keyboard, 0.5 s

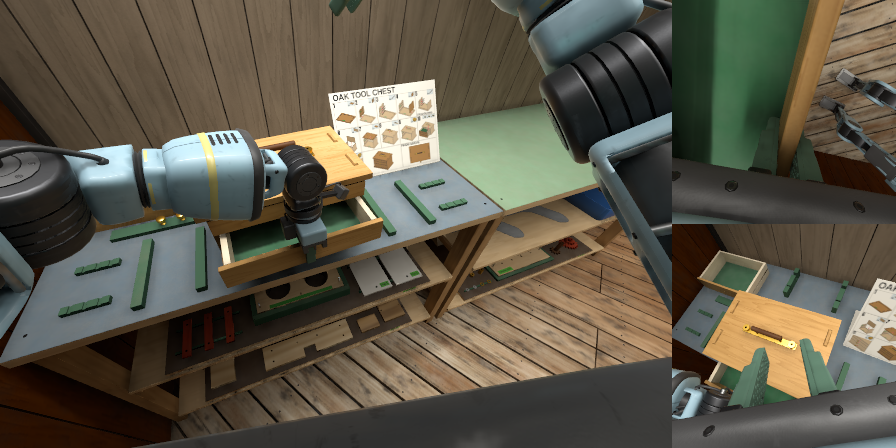R 15 48 543, -57 72 39, 56 0 83, 34. L -58 452 359, 0 100 0, 39 0 -92, 12. Base. Head -8 45. Camera 579, 0 71 71, 100 0 0

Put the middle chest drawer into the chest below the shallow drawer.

L> a8 w18 x12
